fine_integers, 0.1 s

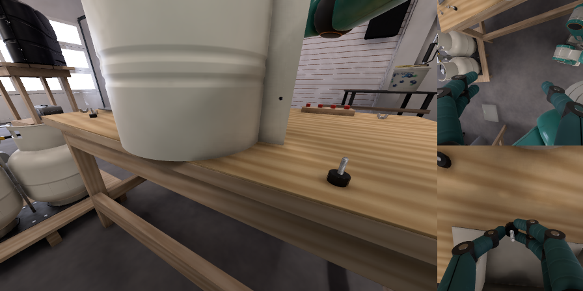R 637 -479 686, 1 0 -100, 78 63 1, 10, tips 0 -14 144, 12 13 146, -12 13 146. L 274 234 916, 42 -8 -90, -89 -23 -39, 100, tips 0 59 146, 12 -58 146, -12 -58 147. Base. Head -34 23. Camera 161 -52 735, 76 -52 -39, -57 -82 0
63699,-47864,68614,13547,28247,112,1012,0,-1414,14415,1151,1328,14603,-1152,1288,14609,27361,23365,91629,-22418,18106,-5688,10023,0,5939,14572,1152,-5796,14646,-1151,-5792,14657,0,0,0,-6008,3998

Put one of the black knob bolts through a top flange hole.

63665,-47963,70356,13228,27568,984,12,0,1432,12818,1152,-974,13502,-1152,-872,13518,27349,23365,91637,-22417,18105,-5691,10047,0,5853,14548,1152,-5851,14643,-1151,-5790,14635,12,-6,1,-6005,3999
